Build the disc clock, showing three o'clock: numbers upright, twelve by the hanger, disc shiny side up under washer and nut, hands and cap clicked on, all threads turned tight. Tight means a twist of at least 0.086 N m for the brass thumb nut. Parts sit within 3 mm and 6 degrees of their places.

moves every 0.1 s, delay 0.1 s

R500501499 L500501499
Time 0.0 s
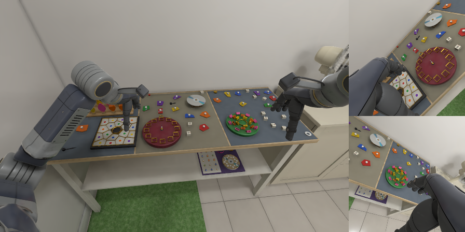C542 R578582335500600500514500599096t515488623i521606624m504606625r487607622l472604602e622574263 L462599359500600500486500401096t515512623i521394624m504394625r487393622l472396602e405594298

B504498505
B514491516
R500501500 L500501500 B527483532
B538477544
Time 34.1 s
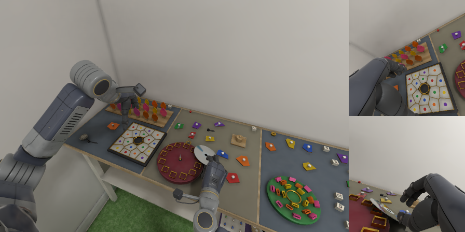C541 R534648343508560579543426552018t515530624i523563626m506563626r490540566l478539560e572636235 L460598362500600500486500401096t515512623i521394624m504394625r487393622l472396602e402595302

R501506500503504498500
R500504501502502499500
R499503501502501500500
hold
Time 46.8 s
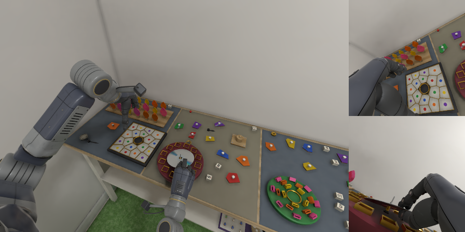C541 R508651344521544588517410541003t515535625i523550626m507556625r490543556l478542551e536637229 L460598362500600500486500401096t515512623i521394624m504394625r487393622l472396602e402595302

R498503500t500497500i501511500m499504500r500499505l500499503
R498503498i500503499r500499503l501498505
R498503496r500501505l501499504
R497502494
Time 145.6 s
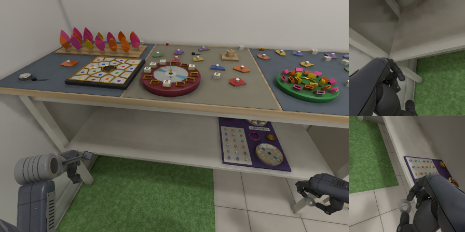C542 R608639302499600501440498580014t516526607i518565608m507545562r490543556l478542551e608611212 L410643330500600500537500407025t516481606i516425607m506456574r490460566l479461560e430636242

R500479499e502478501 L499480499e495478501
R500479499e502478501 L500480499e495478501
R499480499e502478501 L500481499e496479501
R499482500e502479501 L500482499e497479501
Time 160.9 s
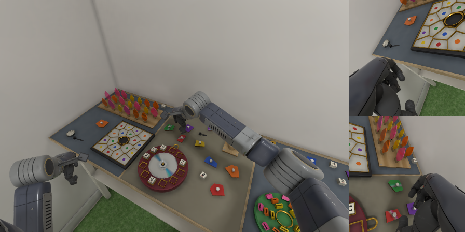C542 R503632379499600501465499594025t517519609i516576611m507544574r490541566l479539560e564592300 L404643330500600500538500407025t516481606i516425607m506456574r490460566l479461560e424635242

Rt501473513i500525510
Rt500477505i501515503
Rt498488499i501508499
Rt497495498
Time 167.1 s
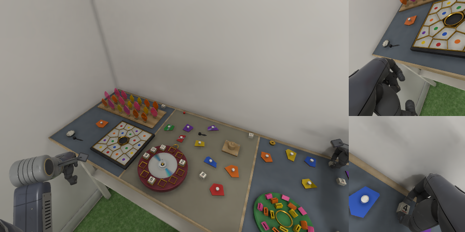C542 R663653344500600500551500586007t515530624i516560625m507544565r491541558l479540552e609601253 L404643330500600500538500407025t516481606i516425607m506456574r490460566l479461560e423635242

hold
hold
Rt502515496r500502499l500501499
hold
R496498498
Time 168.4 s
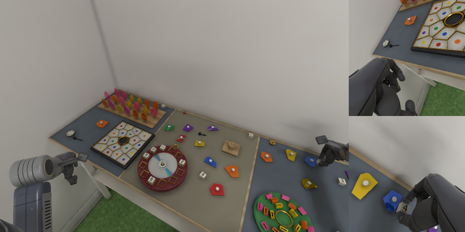C542 R642646342500600500551500586007t515530624i516560625m507545563r490543556l478542551e608606244 L404643330500600500538500407025t516481606i516425607m506456574r490460566l479461560e423635242

R434498493e488516491
R435499493e489513494
R435499493499499500500e488513497
R435499493e488513500
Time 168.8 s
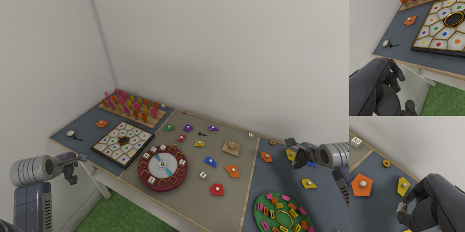C542 R615644339501600501550499586007t515530624i516560625m507545563r490543556l478542551e602614241 L404644330500600500538500407025t516481606i516425607m506456574r490460566l479461560e423635242

R436498493499499501500e488512502
R437498493e487511504
R436498493499499500500e487509507
R436499493e488508510
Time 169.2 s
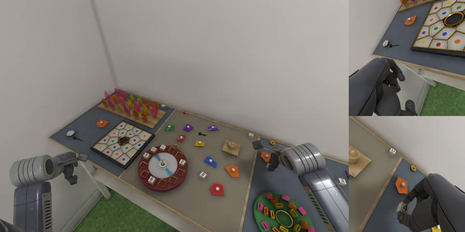C542 R587643336500600501549499587007t515530624i516560625m507545563r490543556l478542551e596619244 L404643330500600500538500407025t516481606i516425607m506456574r490460566l479461560e423635242

R436499494500499500500e487507513
R437499494e486506516
R437498494e485504520
R436498494e483503523
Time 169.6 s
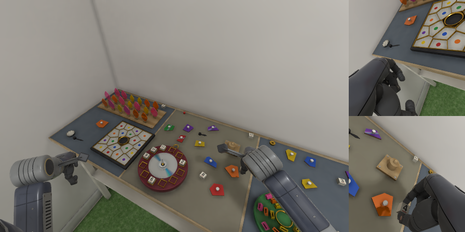C542 R560642333501600501549499587007t515530624i516560625m507545563r490543556l478542551e589622254 L404644330500600500538500407025t516481606i516425607m506456574r490460566l479461560e423635242

R436498494499499500500e480501524
R436498493e477500524
R435499493e474498525
R436499493500499500500e472497524
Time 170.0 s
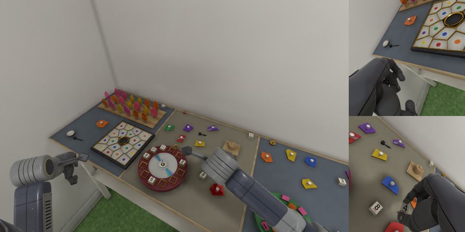C542 R533641330501600500548499588007t515530624i516560625m507545563r490543556l478542551e577622270 L404644330500600500538500407025t516481606i516425607m506456574r490460566l479461560e423635242

R436499494e469496522
R440500494500499501500e469495517
R448501494
R461502495
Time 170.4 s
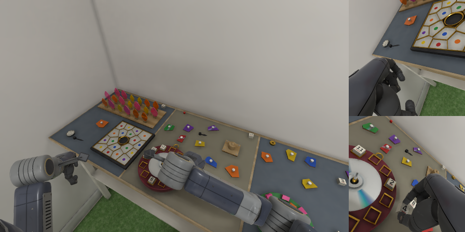C542 R507640327500600500548499588007t515530624i516560625m507545563r490543556l478542551e559618283 L404643330500600500538500407025t516481606i516425607m506456574r490460566l479461560e424635242

R476503497500499500500
R488503499
R495502500
hold
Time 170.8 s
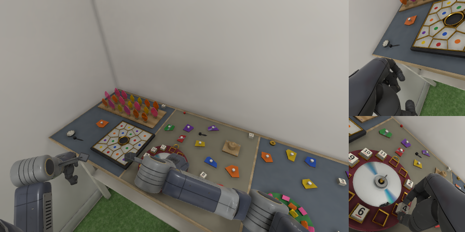C542 R496641326500600500547500588007t515530624i516560625m507545563r490543556l478542551e550616286 L404644330500600500538500407025t516481606i516425607m506456574r490460566l479461560e424635242

hold
R499504500
R501508500500501500500
R502511501499502500500
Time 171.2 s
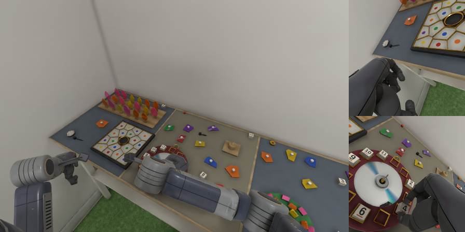C542 R496642326500600500547500588007t515530624i516560625m507545563r490543556l478542551e550617286 L404644330500600500538500407025t516481606i516425607m506456574r490460566l479461560e424635242

R502512501
R500510500500501500500
R499507500t501512497i502489496
Rt500504499i500496499
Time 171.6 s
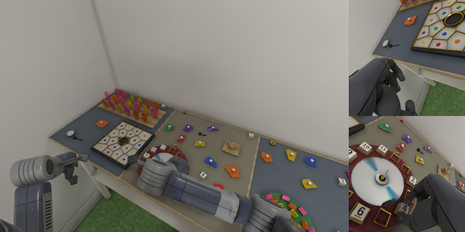C542 R497646326500600500549500587007t515530624i516560625m507545563r490543556l478542551e551618284 L404644330500600500538500407025t516481606i516425607m506456574r490460566l479461560e424635242

Rt500499500i500501500
Rt500498500i500502500
Rt500497500i500503500
Rt500497500i499504500
hold
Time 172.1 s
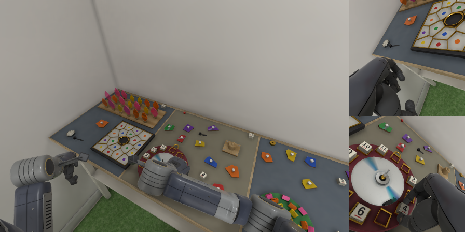C542 R497647326500600500549500587011t515527624i516562625m507545563r490543556l478542551e552619283 L404644330500600500538500407025t516481606i516425607m506456574r490460566l479461560e424635242

Rt501500500i500503500m500499505r500498504l500498504
Ri500502500m500499504r500499504l500499503
Rt500501500m500499508r500498507l501498506
Ri500501500m500500505l501499502
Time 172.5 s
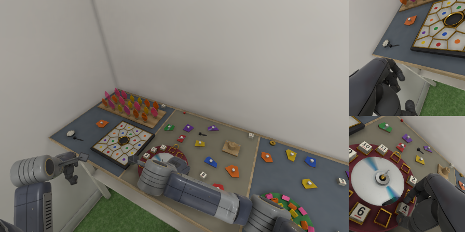C542 R497647326500600500549500587014t515526624i515566625m507544566r490541559l478540553e552619283 L404644330500600500538500407025t516481606i516425607m506456574r490460566l479461560e424635242

Rr500500503l500500502
Rm499500502r500500502l500500502
Rm499500502r500500502
Rm500500502
R498502501m500500502r500500502l500500502
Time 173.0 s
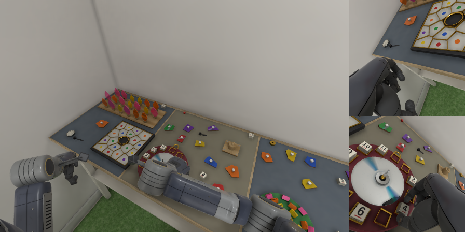C542 R497647326500600500549500587014t515527624i515568625m506544572r490541565l478540558e552619283 L404644330500600500538500407025t516481606i516425607m506456574r490460566l479461560e424635242

Rm500500502
hold
hold
R498497500l501499500
R499493500
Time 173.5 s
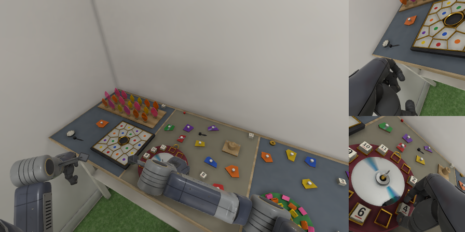C542 R497647326500600500549500587014t515527624i515567625m506543574r490541566l478540559e552619283 L404644330500600500538500407025t516481606i516425607m506456574r490460566l479461560e424635242

R503490500
R509489501e520500498
R522491502500501500500
R536495502t500496500i500503500
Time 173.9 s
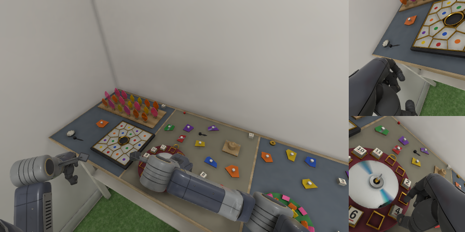C542 R500642327500600500549500587014t515527624i515567625m506543574r490541566l479539559e553617285 L404644330500600500538500407025t516481606i516425607m506456574r490460566l479461560e424635242

R549499502499501499500
R558500503e552511465
R562501503500501499500e552509459
R562501502500501499500e547509454
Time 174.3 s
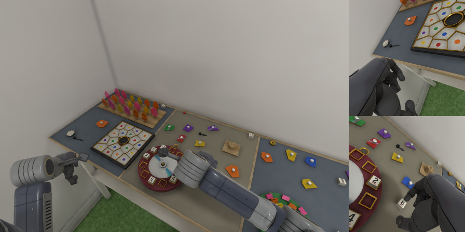C542 R523641328500600499550501586019t515523624i515570625m506544574r490541566l479539559e568621277 L404643330500600500538500407025t516481606i516425607m506456574r490460566l479461560e424635242

R562501502e541508451
R562501501e537505449
R562501501e531502448
R563501500e526500448
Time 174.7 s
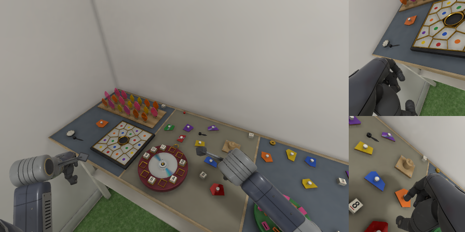C542 R551641329501600499551500586019t515523624i515570625m506544574r490541566l479539559e584623261 L404643330500600500538500407025t516481606i516425607m506456574r490460566l479461560e423635242

R563500500500499499500e522498450
R563500499500498500500e519496454
R563501498500498500500e517494459
R564501498500498500500e515492464
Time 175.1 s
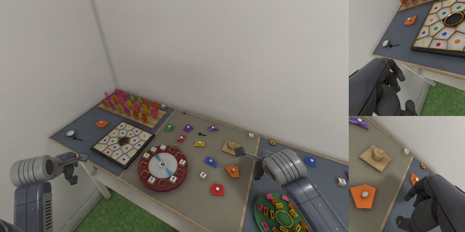C542 R579642329500600499549501587019t515523624i515570625m506544574r490541566l479539559e593622244 L404644330500600500538500407025t516481606i516425607m506456574r490460566l479461560e423635242

R564500498500497500500e514490469
R563500497501497500500e514488474
R563501497501497499500e514486479
R563501497500497499500e515484485
